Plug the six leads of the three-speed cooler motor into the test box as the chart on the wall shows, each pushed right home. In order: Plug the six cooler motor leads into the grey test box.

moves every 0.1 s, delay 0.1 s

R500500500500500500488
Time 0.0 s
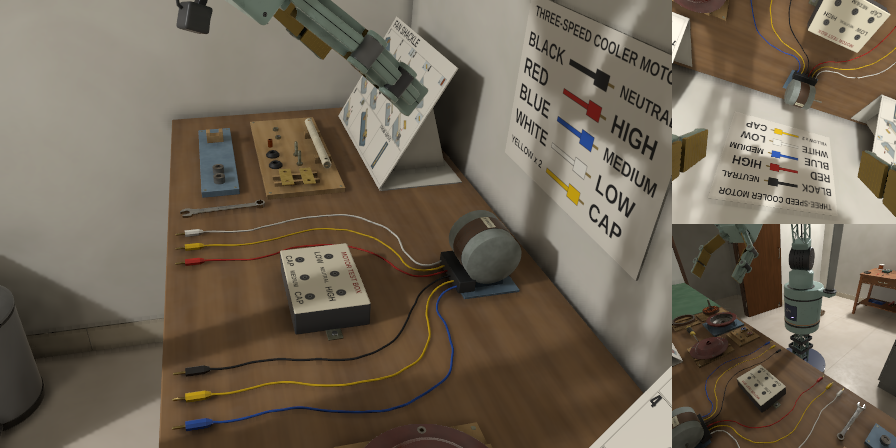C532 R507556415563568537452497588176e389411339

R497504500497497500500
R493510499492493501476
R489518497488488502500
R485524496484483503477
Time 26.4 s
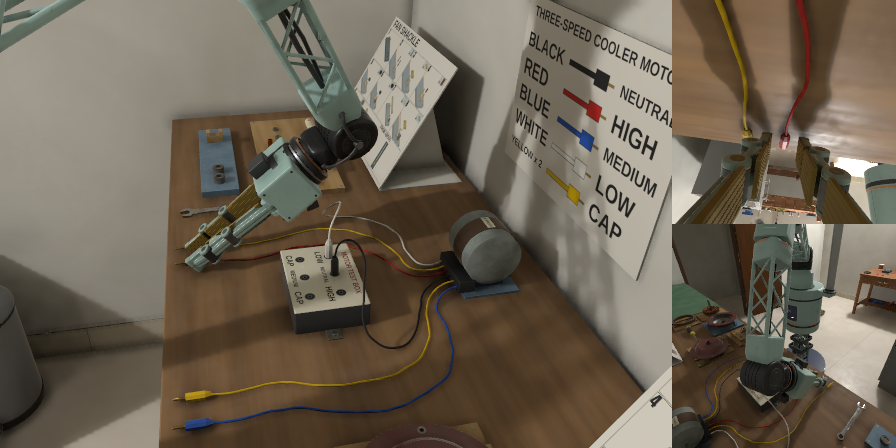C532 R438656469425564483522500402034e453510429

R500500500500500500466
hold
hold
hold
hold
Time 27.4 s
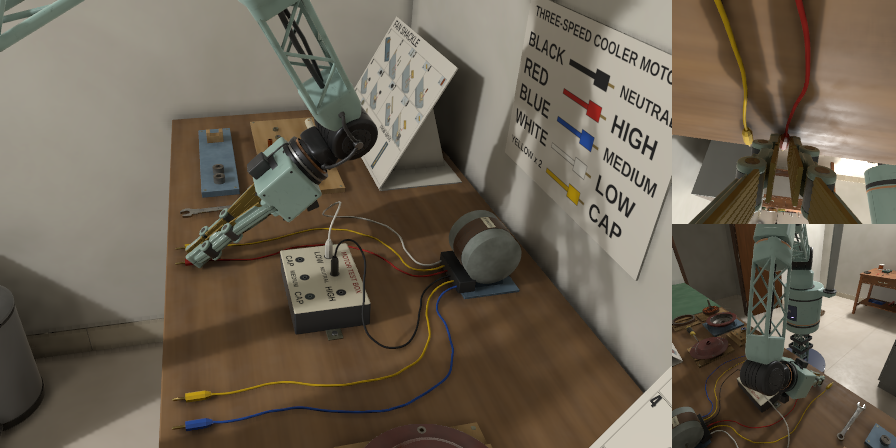C532 R438656469425564483522500402011e453510429

R506473494507503489500
R509471492508504486500
R512468489508504484500
R515468487508504483500
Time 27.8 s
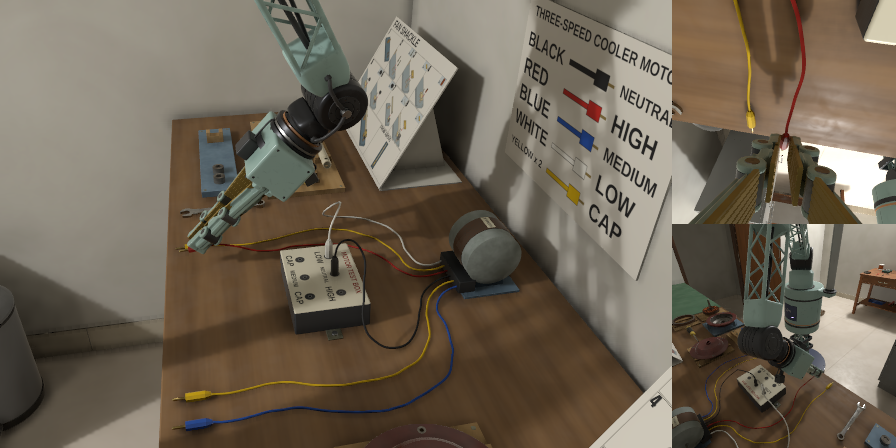C532 R440647467433574493518506402011e449490421

R519471486508504483500
R521473485507503483500
R523475484507503482500
R525477483506504481500
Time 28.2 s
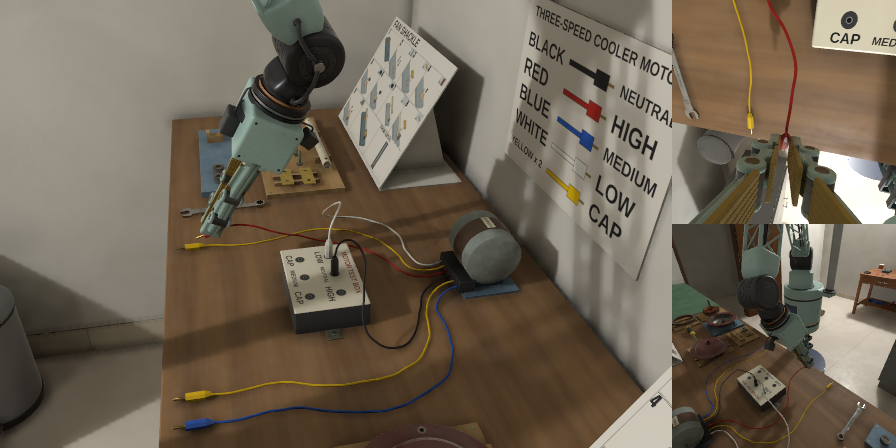C532 R449634461455589509514517402011e440465406

R527480482505504481500
R529483482505504481500
R530487481504504481500
R532489481503504480500
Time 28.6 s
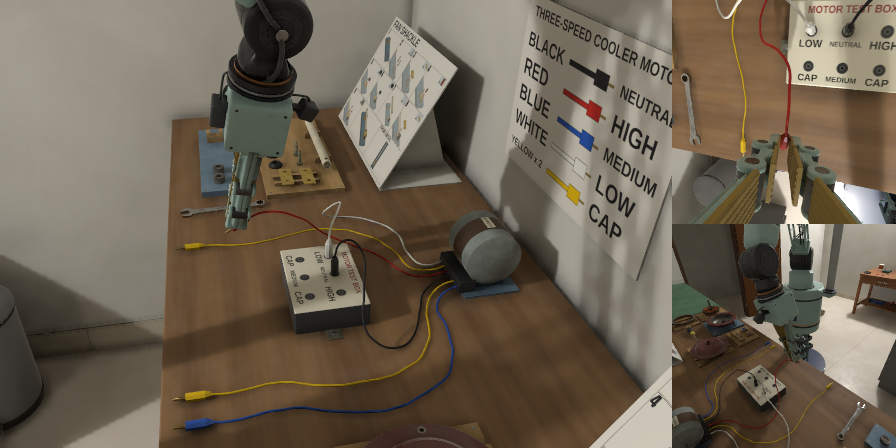C532 R461626453480596520513523404011e432448392

R534492481502503479500
R534495481502503479500
R534500481501503479500
R534503482499502479500
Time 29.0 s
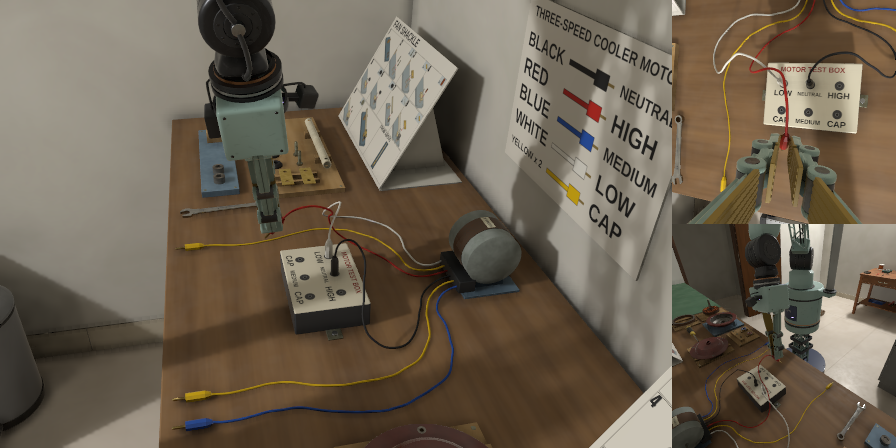C532 R475623445508596526515524404011e426439384

R532508483498501479500
R530513483497501479500
R526520482497500478500
R523521484495499479500
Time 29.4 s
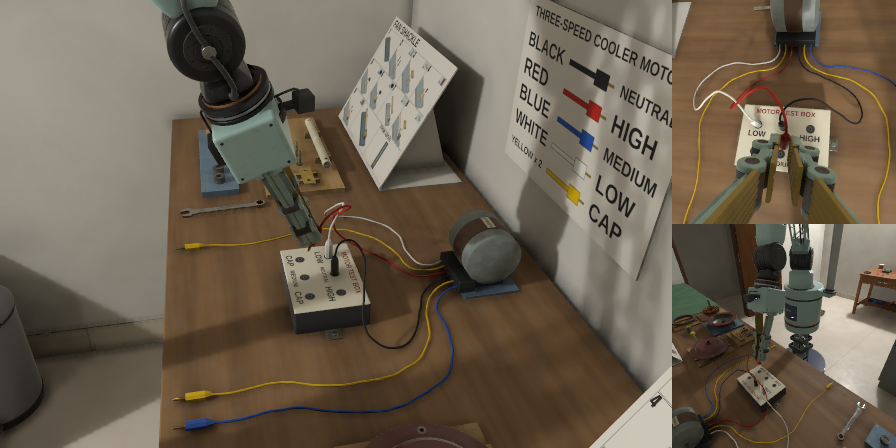C532 R488625439534591524520518404011e425439384

R517521491495498480500
R512522494493498483500
R506518497494498486500
R502515499495498490500
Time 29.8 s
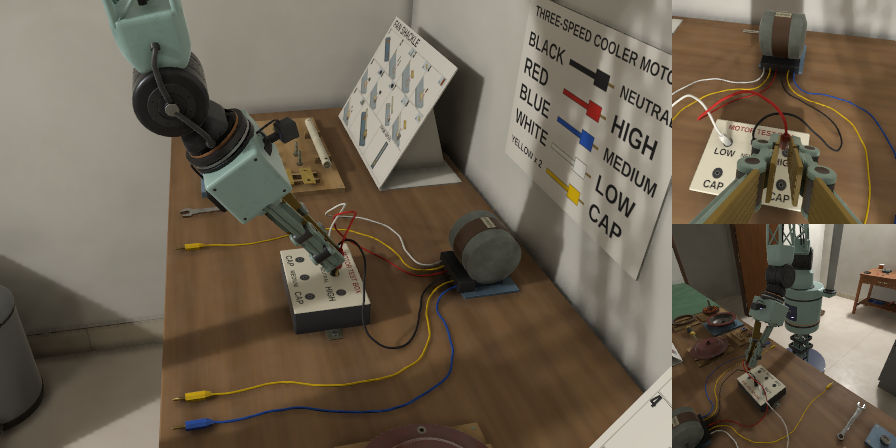C532 R495633434555581521527506404011e429448395

R501510501497498494500
R500507501498499497500
hold
hold
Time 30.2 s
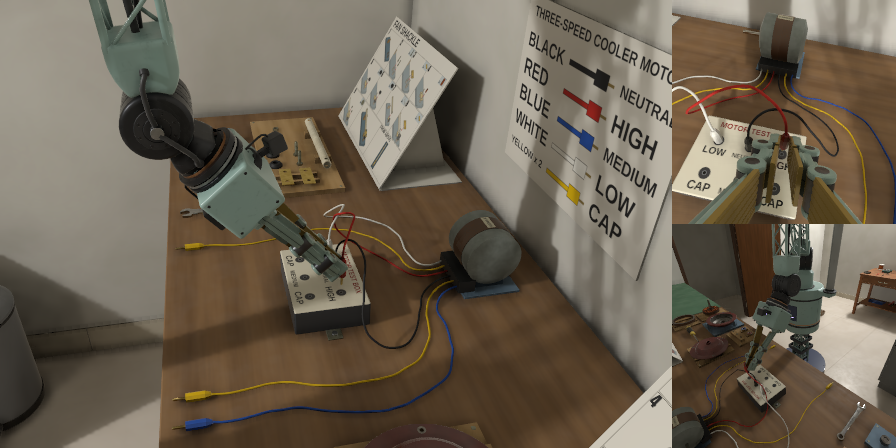C532 R495636434561577519530500405011e430454402

R500501500500500500500
hold
hold
R499504500500500499500
R499508500500499499500
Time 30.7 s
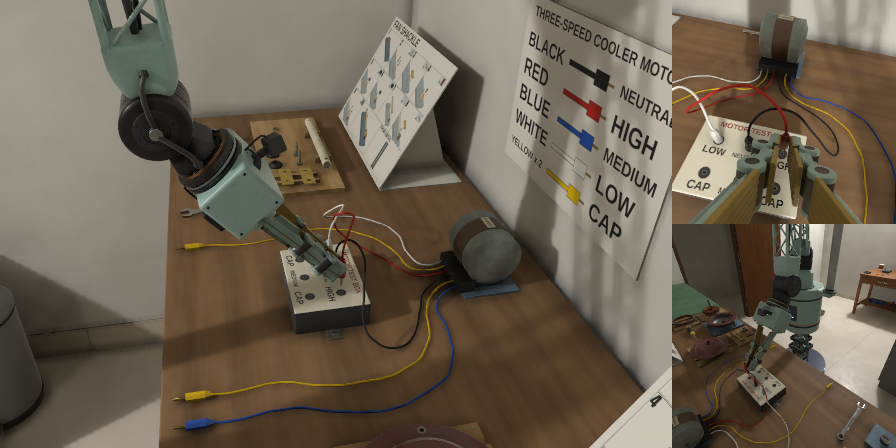C532 R495636434561577519530500404011e431455403

R500511500
R500511499500499499500
R500510500
R500510500
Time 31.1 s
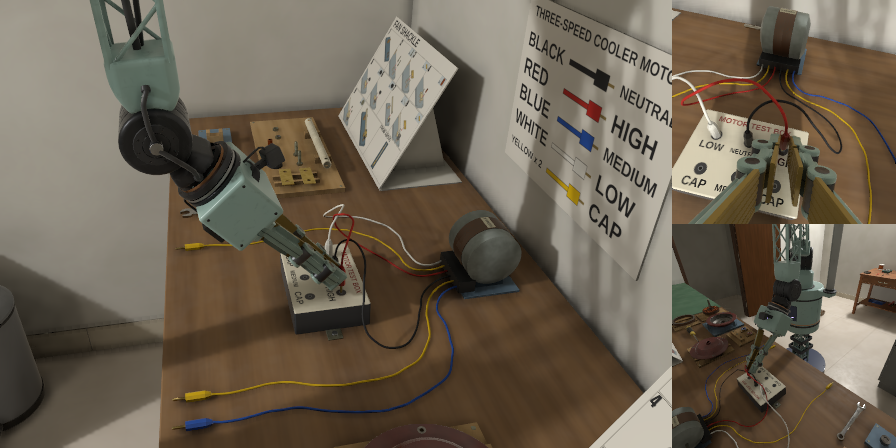C532 R495641434562576520531499405011e433459406

R500510500
R500511500
R500509500
R500511500
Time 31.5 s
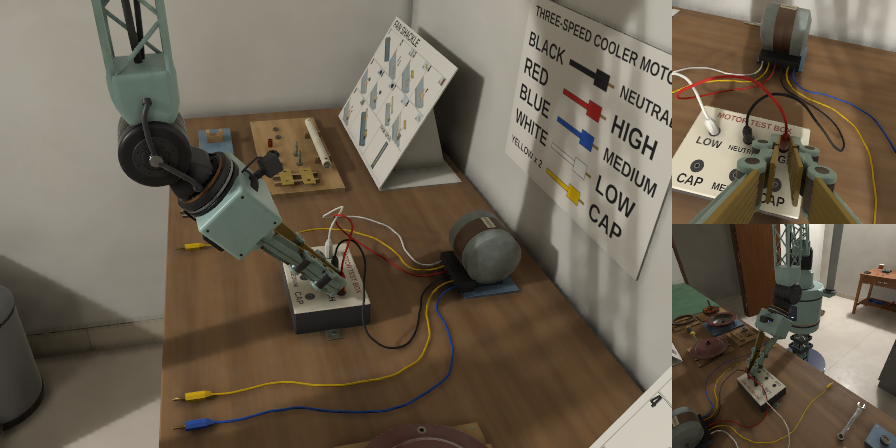C532 R495643434563575520531499405011e434462408

hold
hold
R500502500
R500499500
